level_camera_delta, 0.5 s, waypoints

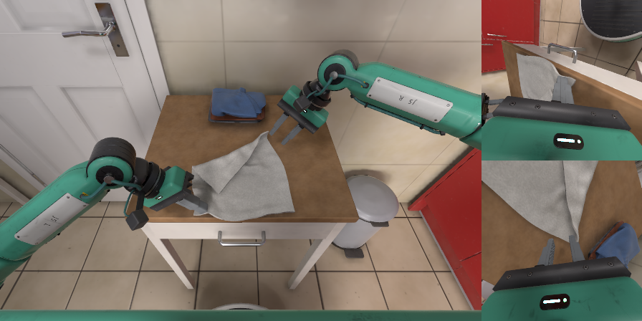R 104 436 451, -46 89 0, -78 -41 48, 30. L -90 478 261, 65 76 0, -76 65 1, 0. Base. Head 0 50. Camera 1296, 0 77 64, 100 0 0

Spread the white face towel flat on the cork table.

R496498508499502466500 L499502500500500501505 B500500500
